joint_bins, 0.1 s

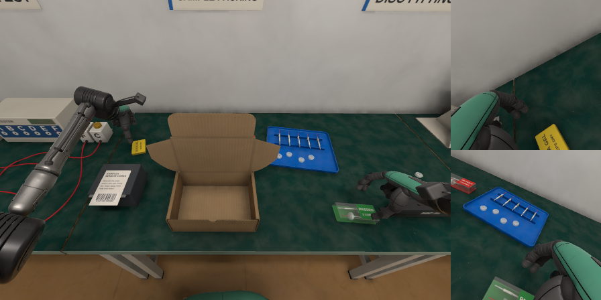R joints -31 30 39 128 58 -70 5, 335 -393 96, 3 26 -97, 99 -13 -1, 66, tips 15 6 124, 23 87 125, 6 87 125, -10 40 66, -22 39 60. L joints 44 28 -23 72 21 -70 25, 646 307 88, -1 0 -100, -98 -22 1, 85, tips 15 3 124, 24 -97 126, 6 -97 125, -10 -40 66, -21 -39 59. Torso joints 298. Base. Head -3 43. Camera 113 -4 553, 67 -4 -74, -5 -100 0

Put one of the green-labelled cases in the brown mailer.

129 126 123 121 126 135 122 175 128 128 128 128 128 128 128 128 128 128 128 128 128 128 128 125 126 127 123 126 135 129 226 128 128 128 128 128 128 128 128 128 128 128 128 128 128 128 128 128 128 128 128 128
